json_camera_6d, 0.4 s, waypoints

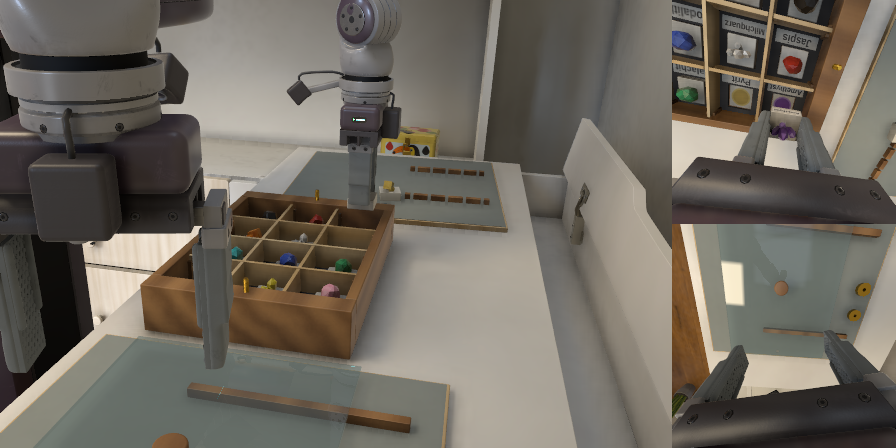R -120 64 346, -2 93 37, 100 0 6, 94. L 35 -46 844, -2 93 37, 20 -36 91, 35. Base. Camera 361, 2 -93 -37
{"right": {"position": [-0.120, 0.064, 0.346], "rotation": [-0.057, -0.367, 0.929, 0.998, -0.004, 0.060], "gripper": 0.094}, "left": {"position": [0.035, -0.046, 0.844], "rotation": [-0.980, -0.093, 0.174, 0.196, -0.360, 0.912], "gripper": 0.035}, "base": [0.000, 0.000, 0.000]}

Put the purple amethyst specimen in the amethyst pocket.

{"right": {"position": [-0.120, 0.064, 0.346], "rotation": [-0.057, -0.366, 0.929, 0.998, -0.003, 0.060], "gripper": 0.094}, "left": {"position": [0.035, -0.033, 0.843], "rotation": [-0.977, -0.098, 0.189, 0.212, -0.356, 0.910], "gripper": 0.025}, "base": [0.000, 0.000, 0.000]}
